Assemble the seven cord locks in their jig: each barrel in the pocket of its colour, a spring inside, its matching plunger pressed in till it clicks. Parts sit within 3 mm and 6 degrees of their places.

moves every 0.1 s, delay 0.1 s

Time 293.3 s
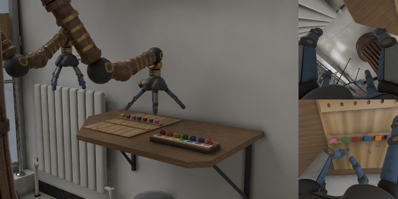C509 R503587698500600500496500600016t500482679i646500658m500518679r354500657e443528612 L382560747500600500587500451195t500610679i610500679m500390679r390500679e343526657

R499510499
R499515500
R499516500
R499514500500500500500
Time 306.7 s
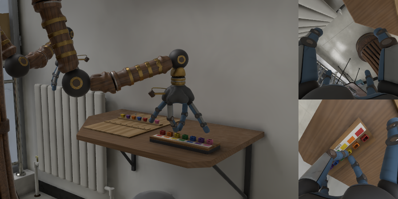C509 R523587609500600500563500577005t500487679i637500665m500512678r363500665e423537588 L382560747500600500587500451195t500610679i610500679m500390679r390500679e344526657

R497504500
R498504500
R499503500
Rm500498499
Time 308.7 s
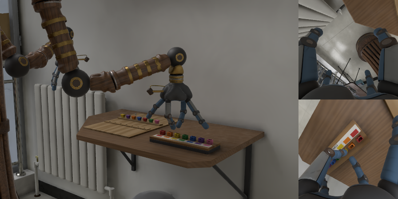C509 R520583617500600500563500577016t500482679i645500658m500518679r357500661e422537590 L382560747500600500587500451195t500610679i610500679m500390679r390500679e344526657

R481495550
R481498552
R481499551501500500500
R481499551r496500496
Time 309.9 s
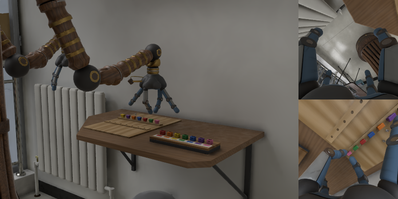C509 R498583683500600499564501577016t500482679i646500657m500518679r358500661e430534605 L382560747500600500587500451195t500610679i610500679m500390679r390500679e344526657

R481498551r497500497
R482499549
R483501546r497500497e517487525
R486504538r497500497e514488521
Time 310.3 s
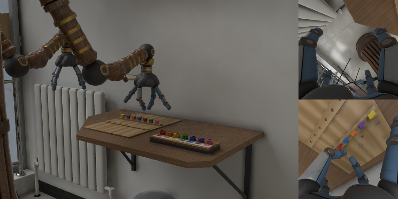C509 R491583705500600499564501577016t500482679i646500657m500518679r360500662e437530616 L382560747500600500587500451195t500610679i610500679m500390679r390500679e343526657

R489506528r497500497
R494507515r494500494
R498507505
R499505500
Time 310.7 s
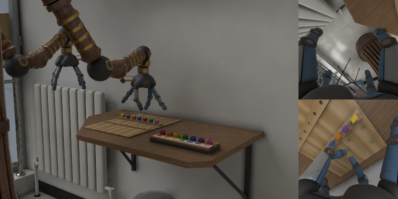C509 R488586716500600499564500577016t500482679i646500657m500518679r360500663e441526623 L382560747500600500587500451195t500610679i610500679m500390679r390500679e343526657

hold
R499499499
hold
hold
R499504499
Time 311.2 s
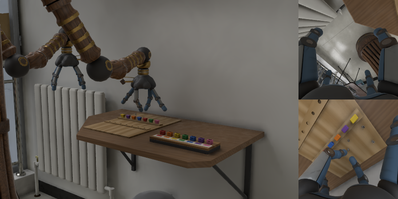C509 R488587716500600500564500577016t500482679i646500657m500518679r360500663e441526623 L382560747500600500587500451195t500610679i610500679m500390679r390500679e343526657

R498510499
R498515500
R499516500
R499514500
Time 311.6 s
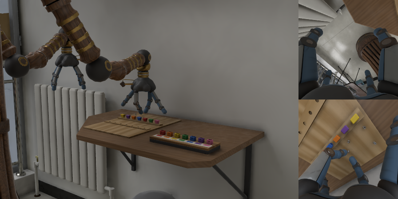C509 R488592716500600500563500577016t500482679i646500657m500518679r360500663e440527623 L382560747500600500587500451195t500610679i610500679m500390679r390500679e343526657

R499511499
R499507499
R499503499t500503500m500497500
R498501500t500505500m500495500
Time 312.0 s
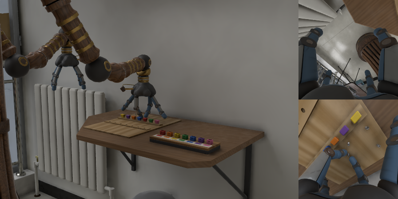C509 R488597716500600500563500577016t500482679i646500657m500518679r360500663e439527623 L382560747500600500587500451195t500610679i610500679m500390679r390500679e343526657

Rt500505500m500495500
Rt500505500m500495500
Rt500505500m500495500
Rt500501499m500498499
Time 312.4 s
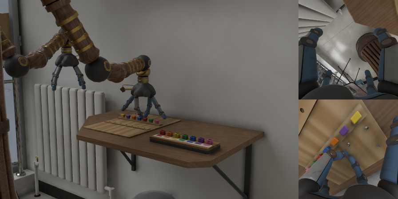C509 R488597716500600500563500577006t500487679i646500657m500513679r360500663e439527623 L382560747500600500587500451195t500610679i610500679m500390679r390500679e343526657

Rt500502498i498500502m500497497r496500496
R499501499i497500503r497500498
Ri496500503r498500498
R499499499i497500503r498500498
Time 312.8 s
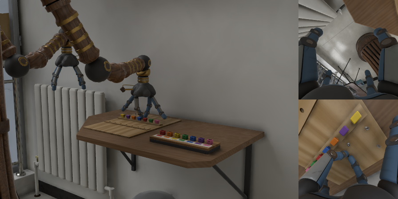C509 R488597716500600500563500577004t500488679i644500659m500513678r359500662e439527623 L382560747500600500587500451195t500610679i610500679m500390679r390500679e343526657

R499493499t500501499i497500502m501497499r501500500
R500485498i496500503r504500503
R503472491
R507465480i497500502
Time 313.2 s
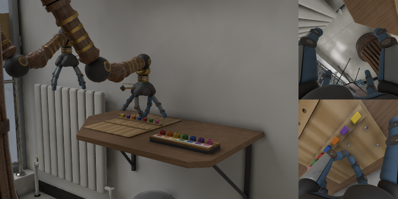C509 R488595716500600500563500577005t500488679i640500663m500513679r360500663e439527623 L383560747500600500587500451195t500610679i610500679m500390679r390500679e343526657

R512471466
R516482455
R519492449e494508474
R520497447
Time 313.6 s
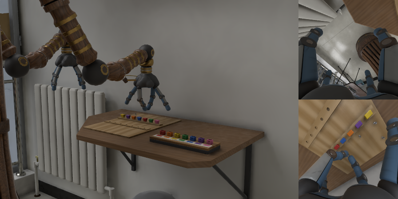C509 R493583702500600501563499577005t500488679i637500665m500512679r363500665e437530615 L382560747500600500587500451195t500610679i610500679m500390679r390500679e343526657

R520499446
R519500448
R519500448
R520499447
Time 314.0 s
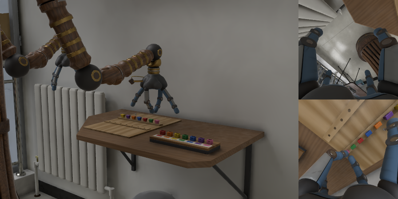C509 R502583677500600501563499577005t500488679i637500665m500512679r363500665e430535603 L382560747500600500587500451195t500610679i610500679m500390679r390500679e344526657

R520499447
R520500447
R520499447
R519499447e501500485
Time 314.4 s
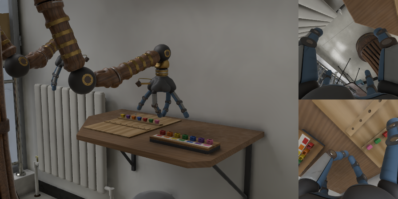C509 R511583654500600501563499577005t500488679i637500665m500512679r363500665e426536597 L382560747500600500587500451195t500610679i610500679m500390679r390500679e344526657

R519499448
R520499448
R520499448
R519499448
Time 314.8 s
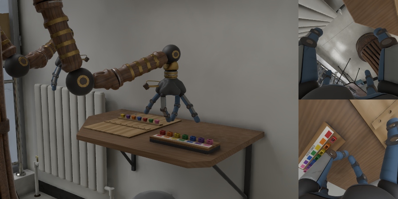C509 R520583631500600501563499577005t500488679i637500665m500512679r363500665e426536591 L382560747500600500587500451195t500610679i610500679m500390679r390500679e344526657

R518499450
R517500454m499497498
R514502461
R511505470
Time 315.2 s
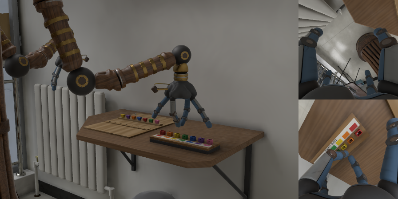C509 R527583612500600501563500577005t500488679i637500665m500512679r363500665e428535587 L382560747500600500587500451195t500610679i610500679m500390679r390500679e344526657

R506507483
R501507494
R498504499
Rm501498499
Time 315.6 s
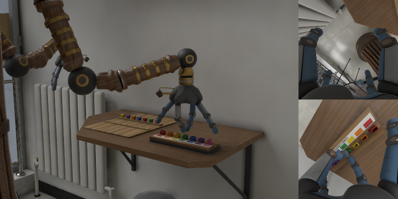C509 R530586603500600500563500577005t500488679i637500665m499512678r363500665e429535585 L382560747500600500587500451195t500610679i610500679m500390679r390500679e344526657

R499499500
hold
hold
hold
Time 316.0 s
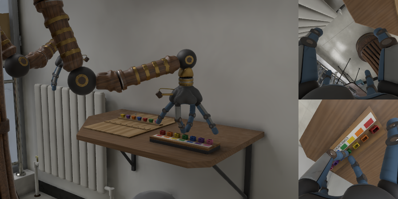C509 R530587603500600500563500577005t500488679i637500665m499512678r363500665e429535585 L382560747500600500587500451195t500610679i610500679m500390679r390500679e344526657

R498501500
R498503500
R498504500
R498504499
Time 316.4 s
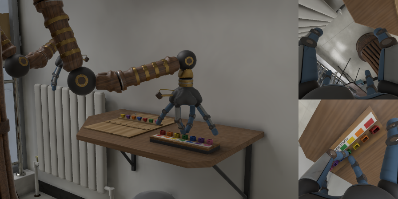C509 R530588603500600500563500577005t500488679i637500665m499512678r363500665e429535585 L382560747500600500587500451195t500610679i610500679m500390679r390500679e344526657

R499503499
hold
R499499500t500501500m500499500
Rt500499500m500501500
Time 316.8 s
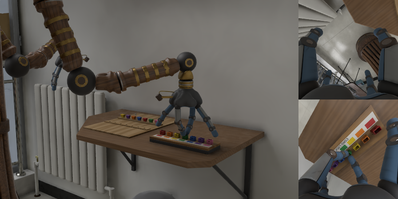C509 R530589603500600500563500577005t500488679i637500665m499513678r363500665e428535585 L382560747500600500587500451195t500610679i610500679m500390679r390500679e344526657

Rt500498500m500501500
Rm500502500
hold
Rt500499500i503500498r497500498
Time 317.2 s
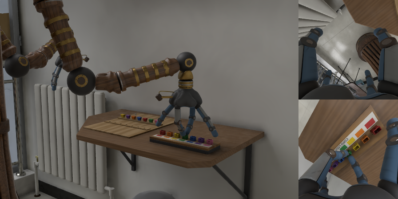C509 R530589603500600500563500577008t500486679i637500665m499514679r363500665e428535585 L382560747500600500587500451195t500610679i610500679m500390679r390500679e344526657

Ri506500495r494500496
Rt500499500i507500495r494500495
Ri506500495m501501500r496500496
Rr496500496
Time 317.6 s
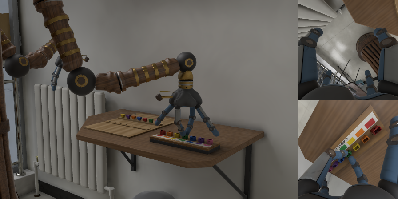C509 R530589603500600500563500577010t500485679i645500659m500515679r359500662e428535585 L382560747500600500587500451195t500610679i610500679m500390679r390500679e344526657

R499498500t500497500i501500499m500503500r497500497
R498492500m500503500r497500497
R497486504i505500496
R490484517r497500497e501500501
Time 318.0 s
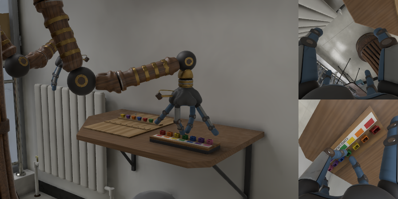C509 R530587604500600500564500577015t500482679i643500660m500517679r361500663e428535585 L382560747500600500587500451195t500610679i610500679m500390679r390500679e344526657

R483485531500501500500i502500498r497500497
R478489541500504500500r497500497
R476494547500508500500r496500496
R474498549500511500500r494500495
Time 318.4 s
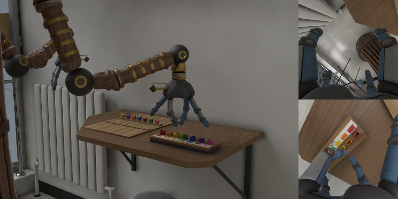C509 R523582618501600500567500574016t500482679i646500657m500518679r363500665e426536588 L382560747500600500587500451195t500610679i610500679m500390679r390500679e344526657

R474500549500512500500r494500495
R475500548501513501500
R474499549501514501500r495500496
R475498549501515500500r495500496
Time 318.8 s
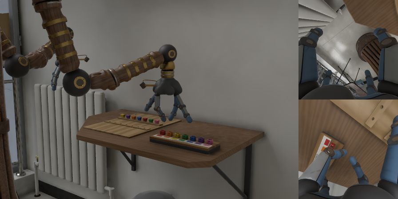C509 R513582640500600500580500560016t500482679i646500657m500518679r361500664e422538595 L382560747500600500587500451195t500610679i610500679m500390679r390500679e344526657

R475499549500516500500r495500496
R474499549500517500500r496500496e505498510
R474499549501517500500
R475499548501517500500r497500497
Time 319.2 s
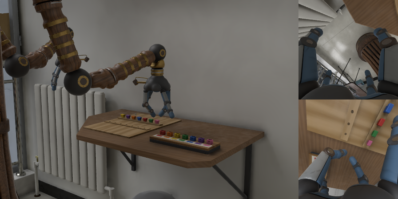C509 R502582662500600499592500538016t500482679i646500657m500518679r357500660e422538600 L382560747500600500587500451195t500610679i610500679m500390679r390500679e344526657

R475499548501517500500r497500497
R475499548501517500500
R475498549501516500500
R474499549501515500500r497500497
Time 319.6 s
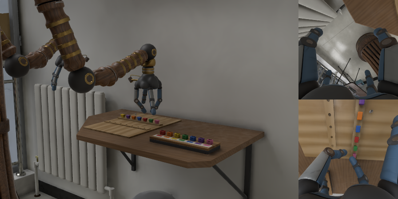C509 R491582687500600499599500510016t500482679i646500657m500518679r359500662e426535609 L382560747500600500587500451195t500610679i610500679m500390679r390500679e344526657

R475499548501515500500
R476500546501513500500r497500497e513491521
R478501543502511500500r497500497e512491521
R482504535502509500500r497500497e508492519
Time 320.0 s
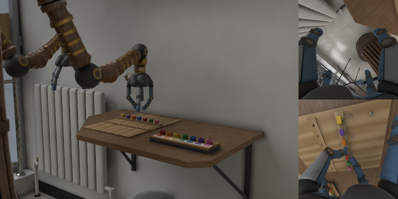C509 R482583705500600499600500492016t500482679i646500657m500518679r360500663e430533616 L382560747500600500587500451195t500610679i610500679m500390679r390500679e343526657

R486506526501506500500r497500497
R492507515501503500500r497500497
R496508505501501500500
Rr495500496
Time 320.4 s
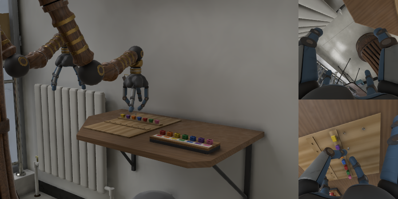C509 R478586715500600499599500484016t500482679i646500657m500518679r363500665e432530623 L382560747500600500587500451195t500610679i610500679m500390679r390500679e343526657

R499501499
Rr494500495
Rr495500496
Rr496500496
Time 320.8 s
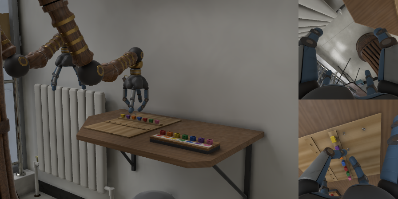C509 R478587715500600500599500484016t500482679i646500657m500518679r357500661e432531622 L382560747500600500587500451195t500610679i610500679m500390679r390500679e343526657

hold
hold
R499504500
R499510500
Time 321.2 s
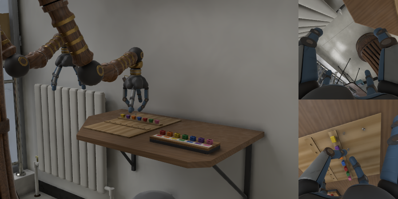C509 R478588715500600500599500484016t500482679i646500657m500518679r355500658e432531622 L382560747500600500587500451195t500610679i610500679m500390679r390500679e343526657

R498514500
R498516500
R499514500
R499511499
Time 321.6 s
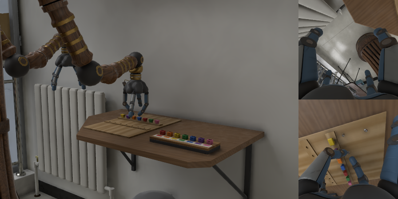C509 R478595715500600500599500484016t500482679i646500657m500518679r355500658e431531622 L382560747500600500587500451195t500610679i610500679m500390679r390500679e343526657

R498507499
R498504500t500502500m500498500
R499501500t500505500m500495500
hold
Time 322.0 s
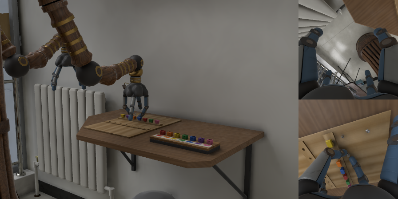C509 R478597715500600500599500484014t500483679i646500657m500517679r355500658e430531622 L382560747500600500587500451195t500610679i610500679m500390679r390500679e343526657

Rt500505500m500495500
Rt500505500m500495500
Rt500505500m500495500
Rt500502499i499500501m500497498r501500501
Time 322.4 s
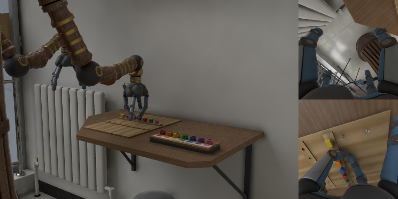C509 R478597715500600500599500484004t500488680i646500657m500512680r355500658e430531622 L382560747500600500587500451195t500610679i610500679m500390679r390500679e343526657

Rt500501498i495500504m500497497r504500504
Ri495500505r506500505
Ri494500505r506500505
Ri495500504r503500502
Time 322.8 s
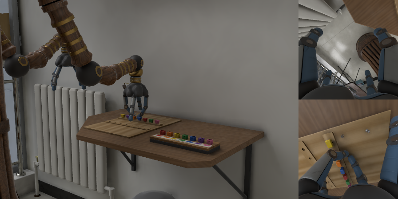C509 R478597715500600500599500484004t500488679i641500662m500512679r360500663e430531622 L382560747500600500587500451195t500610679i610500679m500390679r390500679e343526657

R499496499i497500502r503500502
R499489499i497500502
R501479495
R506468487
